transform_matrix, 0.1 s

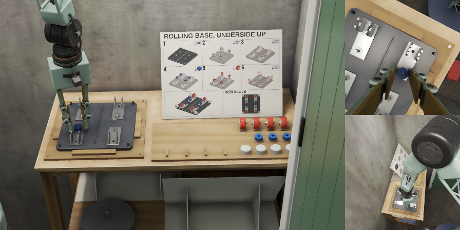R 577 -230 57, 0 0 -100, -31 95 0, 37. Base. Camera -916 -569 1145, 81 1 -58, 0 -100 -2
matrix: -0.950 -0.312 0.000 0.577 -0.312 0.950 -0.002 -0.230 0.001 -0.002 -1.000 0.057; gripper: 0.037
base: 0.000 0.000 0.000

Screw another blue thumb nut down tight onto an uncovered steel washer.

matrix: -0.926 -0.377 0.000 0.575 -0.377 0.926 -0.002 -0.250 0.001 -0.002 -1.000 0.089
